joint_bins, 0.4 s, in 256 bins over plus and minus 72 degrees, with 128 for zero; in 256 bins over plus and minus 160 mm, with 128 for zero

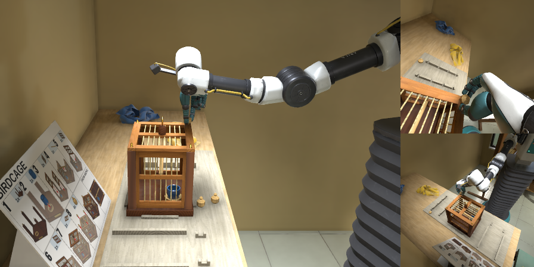R joints 57 18 40 -27 -108 101, 524 -508 245, 0 0 -100, -56 -83 0, 20, tips 16 28 125, 24 64 125, 6 63 125, -10 43 56, -22 41 51. Torso joints 446. Base. Camera 981 560 621, -40 -85 -34, -91 41 5

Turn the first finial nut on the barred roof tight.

102 134 174 141 142 75 83 128 125 128 128 131 128 128 132 128 128 126 133 128 127 131 128 128 128 128
